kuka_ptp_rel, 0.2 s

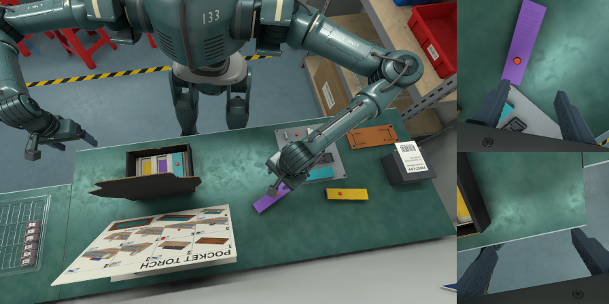R joints 75 79 -79 117 86 -88 23, 378 -361 174, 0 0 -100, 26 -97 0, 93. L joints 88 66 -103 114 83 -77 6, 403 296 123, 1 0 -100, -68 -74 0, 56. Torso joints 433. Base. Camera 589 161 819, -35 -5 -94, -12 99 -1

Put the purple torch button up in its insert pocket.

L: PTP_REL {A1 0.97, A2 1.23, A3 -0.91, A4 -3.93, A5 1.43, A6 0.52, A7 -9.13}
